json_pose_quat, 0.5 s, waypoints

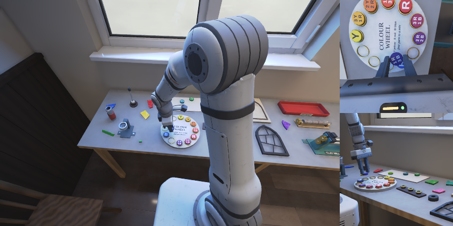R 414 213 836, 3 -18 -98, -99 -17 0, 31. Camera 0 161 1442, 64 9 -76, 14 -99 0
{"arm": {"position": [0.414, 0.213, 0.836], "rotation": [0.059, 0.761, -0.642, 0.071], "gripper": 0.031}}

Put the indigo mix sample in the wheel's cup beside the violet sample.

{"arm": {"position": [0.368, 0.205, 0.812], "rotation": [0.074, 0.606, -0.790, 0.056], "gripper": 0.027}}
